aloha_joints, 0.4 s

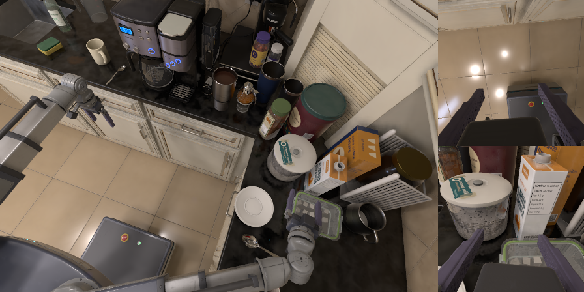R joints 61 70 113 60 -56 -72, 546 -713 1035, 90 -14 -42, -15 -99 0, 80. L joints 0 70 117 0 -90 0, 636 171 898, 0 0 -100, 0 -100 0, 80. Torso joints 646. Camera 286 -441 1725, 45 8 -89, 32 -95 7
[0.002, 0.070, 0.117, -0.001, -1.572, -0.002, 1.00, 1.066, 0.070, 0.113, 1.041, -0.985, -1.255, 1.00, 0.646]

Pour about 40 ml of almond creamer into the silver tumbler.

[0.002, 0.070, 0.116, 0.000, -1.572, -0.001, 1.00, 1.066, 0.070, 0.113, 1.039, -0.986, -1.254, 1.00, 0.640]
